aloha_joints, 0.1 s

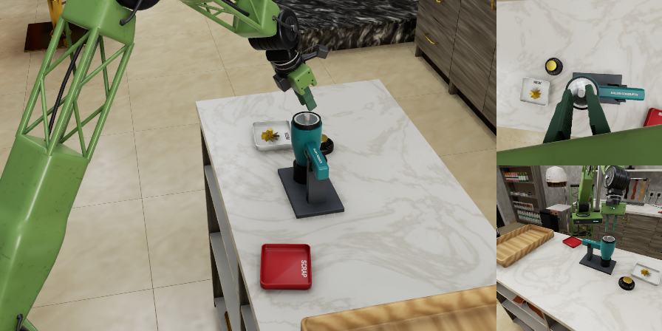R joints -6 32 96 -18 30 -145, 947 62 222, 40 -11 -91, -27 -96 0, 22. Torso joints 641. Base. Camera -140 -896 1057, 56 60 -57, 72 -69 -3
[-0.111, 0.561, 1.679, -0.307, 0.524, -2.524, 0.21, 0.641, 0.000, 0.000, 0.000]

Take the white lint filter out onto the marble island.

[-0.111, 0.564, 1.683, -0.310, 0.519, -2.520, 0.21, 0.641, 0.000, 0.000, 0.000]
